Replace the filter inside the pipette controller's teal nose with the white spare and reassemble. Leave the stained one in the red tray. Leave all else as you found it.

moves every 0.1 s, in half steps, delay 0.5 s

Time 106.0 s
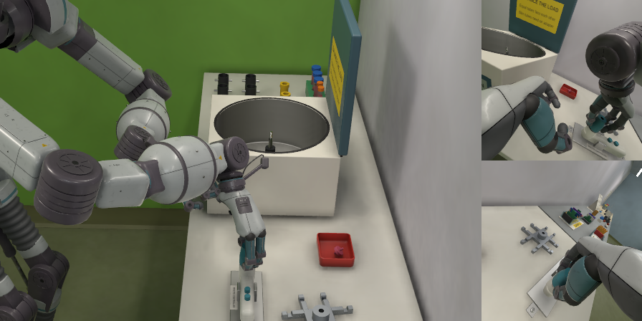C532 R511783589501600499532499405031t521529653i530581655m505580655e421700539 L488771623544562435417500444023t524472633i525411635m509446593e434757755

R499500502500496500500m500509499
R500500500500460500500t500498500m500507499e482480469
R500498500500418500500t500502500
R498498499500390500500t500503500e438456418
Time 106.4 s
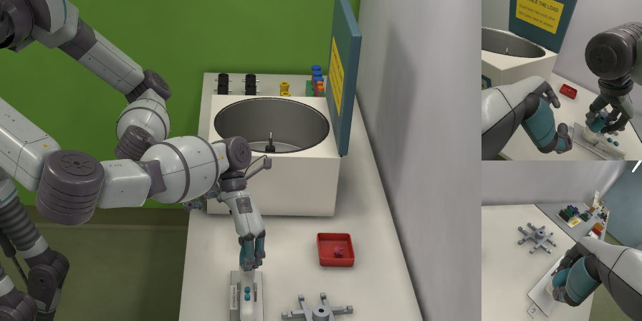C532 R511783589500600500528500404035t521527653i530582655m505582655e422701540 L488771623544562435417500444023t524472633i525411635m509446593e434757755

R497496501503380499500t500503500
R497498501503382499500m500499500e428458424
R497500501503384499500e437458438
R497498501503398499500
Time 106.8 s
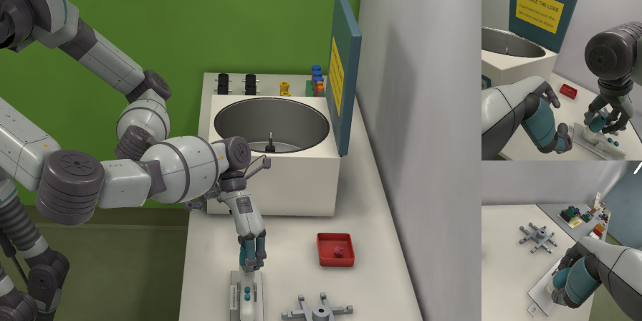C532 R512783590500600500543500410047t522523653i530590655m505590654e418698535 L488771623544562435417499444023t524472633i525411635m509446593e434757755

R497498501503414499500e472460471
R497500501504428500500e494446486
R498498499504434500500e507436499
R501496498504444500500
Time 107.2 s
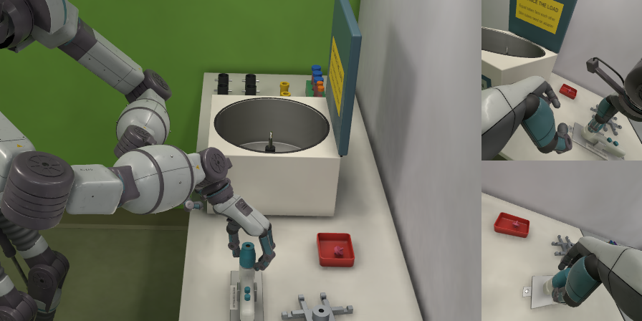C532 R511783590499600499595500468044t522526653i530590655m505590654e406690521 L488771623544562435417500444023t524472633i525411635m509446593e434757755

R503494499503452499500e513458509
R499502497502458501500 L500502500500500500500
R501500498500458500500 L500500500
R501496498502458501500e487548494
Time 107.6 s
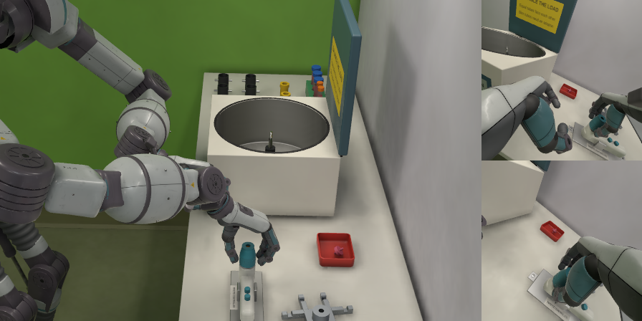C532 R510783590499600498598501521043t522526653i530590655m505590654e404683518 L488771623544562435417500444023t524472633i525411635m509446593e434757755

R501500498502454501500
R497502496502448501500
R498500499501442498500
R498500499501440498500
